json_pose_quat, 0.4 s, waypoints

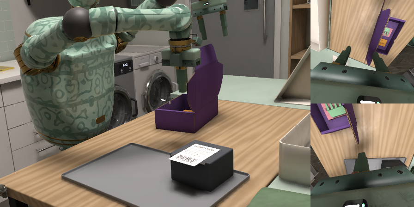R 581 -126 180, 0 2 -100, 100 -2 0, 0. L 606 98 319, 17 0 -99, -99 1 -17, 66. Base. Camera 1077 -1191 459, -47 84 -26, 88 47 -6
{"right": {"position": [0.581, -0.126, 0.180], "rotation": [0.007, -0.714, -0.700, -0.008], "gripper": 0.000}, "left": {"position": [0.606, 0.098, 0.319], "rotation": [0.061, -0.702, 0.707, -0.060], "gripper": 0.066}, "base": [0.000, 0.000, 0.000]}

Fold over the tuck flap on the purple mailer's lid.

{"left": {"position": [0.613, 0.098, 0.319], "rotation": [0.065, -0.702, 0.707, -0.060]}}
